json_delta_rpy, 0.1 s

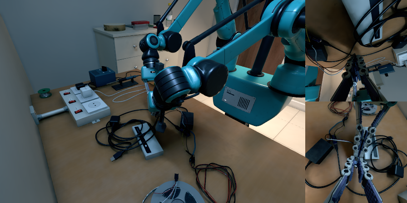R 658 -79 74, 27 50 -82, 88 -47 0, 10. L 677 -48 78, -30 -58 -76, 89 -46 0, 1. Camera 989 329 429, -52 -67 -53, -79 61 1

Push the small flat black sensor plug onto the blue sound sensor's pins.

{"right": {"position": {"x": -0.8, "y": -1.8, "z": 0.3}, "grip": 0.05}, "left": {"position": {"x": 0.7, "y": 1.6, "z": -0.2}, "grip": 0.00}}
